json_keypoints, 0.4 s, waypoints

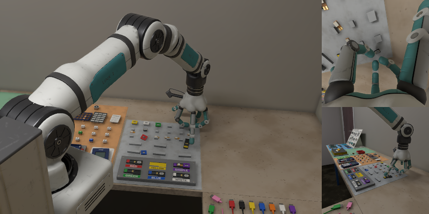R 745 -82 24, 0 0 -100, 65 -76 0, 17, tips 0 -16 133, 111 -36 131, 10 13 133, -9 13 132, -111 -36 130. Base. Camera -356 -451 822, 77 35 -53, 44 -90 4
{"arm": {"points": [745.8, -81.9, 144.1, 733.5, -67.7, 24.2, 757.4, -95.5, 24.0], "thumb": [0.0, -16.4, 132.7], "index": [111.1, -36.0, 130.8], "middle": [9.6, 13.2, 133.0], "ring": [-9.5, 13.4, 132.4], "little": [-111.5, -36.2, 130.5]}, "base": [0.0, 0.0, 0.000]}

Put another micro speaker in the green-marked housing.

{"arm": {"points": [752.0, -81.5, 122.4, 739.9, -67.4, 2.5, 763.5, -95.2, 2.4], "thumb": [0.0, -16.3, 132.7], "index": [112.6, -36.5, 129.3], "middle": [9.1, 12.7, 132.5], "ring": [-9.4, 13.1, 132.2], "little": [-112.8, -36.7, 129.1]}, "base": [0.2, -0.5, 0.000]}
